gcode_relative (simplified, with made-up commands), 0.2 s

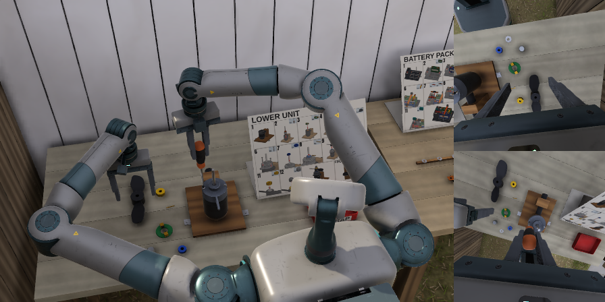R 568 162 1166, 1 -1 -100, 8 -100 1, 29. L 590 374 1028, 0 0 -100, 9 100 0, 99. Camera -557 356 2287, 69 -17 -70, -27 -96 -3

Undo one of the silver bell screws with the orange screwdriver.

T1 G91 G1 X-0.6 Y-0.8 Z0.0 A0.0 B-0.2 C24.0 S0.2
T2 G91 G1 X-0.1 Y0.1 Z0.0
